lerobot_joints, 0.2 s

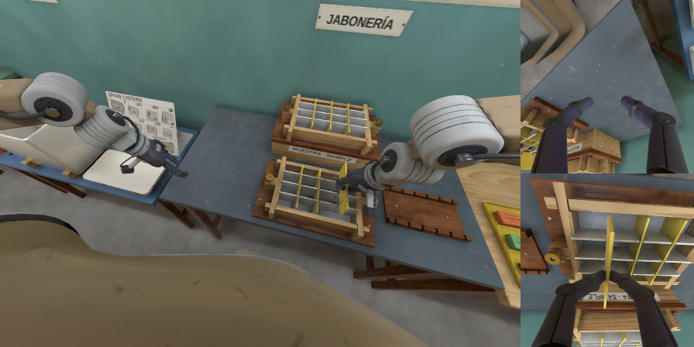R joints 103 22 -114 120 -67 -17 94, 386 -167 144, 30 5 -95, -3 100 4, 0, tips 0 -7 145, 0 6 146. L joints 99 78 -112 127 -58 -11 10, 333 361 131, 28 -20 -94, 58 82 0, 40, tips 0 29 146, 0 -28 147. Torso joints 588. Base. Head 15 57. Camera 84 20 604, 52 14 -84, 26 -97 0
{"right_j1.pos": 103.2, "right_j2.pos": 22.4, "right_j3.pos": -113.6, "right_j4.pos": 119.7, "right_j5.pos": -66.8, "right_j6.pos": -16.8, "right_j7.pos": 93.6, "right_grip.pos": 0, "right_thumb_x.pos": 0.0, "right_thumb_y.pos": -7.2, "right_thumb_z.pos": 145.2, "right_index_x.pos": 0.0, "right_index_y.pos": 6.5, "right_index_z.pos": 146.4, "left_j1.pos": 98.5, "left_j2.pos": 78.1, "left_j3.pos": -111.8, "left_j4.pos": 127.4, "left_j5.pos": -57.9, "left_j6.pos": -11.0, "left_j7.pos": 9.7, "left_grip.pos": 32, "left_thumb_x.pos": 0.0, "left_thumb_y.pos": 28.8, "left_thumb_z.pos": 146.2, "left_index_x.pos": 0.0, "left_index_y.pos": -28.3, "left_index_z.pos": 146.9, "t1.pos": 588.4, "forward.pos": 0.0, "left.pos": 0.0, "turn_left.pos": 0.0, "pan.pos": 15.0, "tilt.pos": 57.0}

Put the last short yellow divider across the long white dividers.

{"right_j1.pos": 102.4, "right_j2.pos": 22.9, "right_j3.pos": -113.8, "right_j4.pos": 119.1, "right_j5.pos": -66.0, "right_j6.pos": -17.3, "right_j7.pos": 92.5, "right_grip.pos": 0, "right_thumb_x.pos": 0.0, "right_thumb_y.pos": 17.7, "right_thumb_z.pos": 129.9, "right_index_x.pos": 0.0, "right_index_y.pos": -30.1, "right_index_z.pos": 119.9, "left_j1.pos": 98.5, "left_j2.pos": 78.0, "left_j3.pos": -111.8, "left_j4.pos": 127.4, "left_j5.pos": -57.9, "left_j6.pos": -11.0, "left_j7.pos": 9.8, "left_grip.pos": 32, "left_thumb_x.pos": 0.0, "left_thumb_y.pos": 28.9, "left_thumb_z.pos": 146.1, "left_index_x.pos": 0.0, "left_index_y.pos": -28.4, "left_index_z.pos": 146.8, "t1.pos": 588.4, "forward.pos": 0.0, "left.pos": 0.0, "turn_left.pos": 0.0, "pan.pos": 15.0, "tilt.pos": 57.0}
